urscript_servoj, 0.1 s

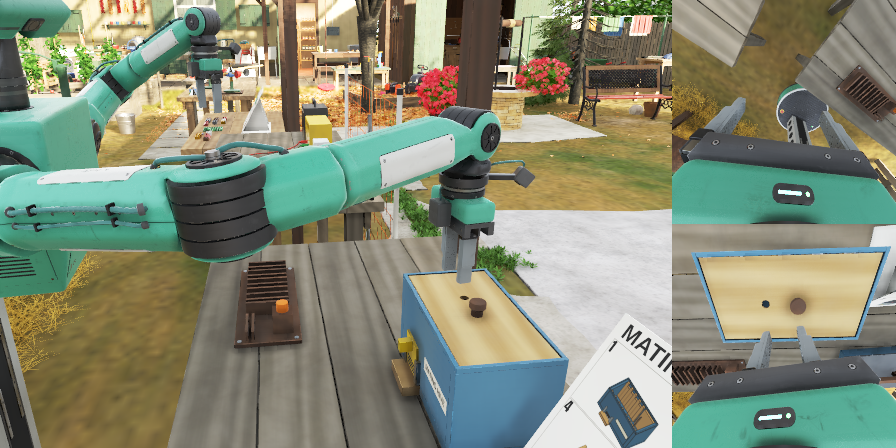R joints 99 36 -93 62 -85 95 23, 744 -325 226, 0 -1 -100, 6 -100 1, 38. L joints 164 81 -129 116 115 -116 57, 381 462 381, 0 0 -100, 34 -94 0, 110. Torso joints 610. Base. Camera 410 -1004 576, 20 92 -35, 98 -21 -1
servoj([1.7303, 0.6317, -1.6318, 1.0901, -1.4777, 1.6592, 0.3943]) # right
rq_move(168) # right
servoj([2.8626, 1.4174, -2.2535, 2.0213, 2.0060, -2.0258, 0.9940]) # left
rq_move(0) # left
set_torso([0.610])
set_base([0.000, 0.000, 0.0000])

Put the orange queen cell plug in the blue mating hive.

servoj([1.7332, 0.6664, -1.6201, 1.2363, -1.4693, 1.6627, 0.3538]) # right
set_base([0.000, 0.000, -0.0002])
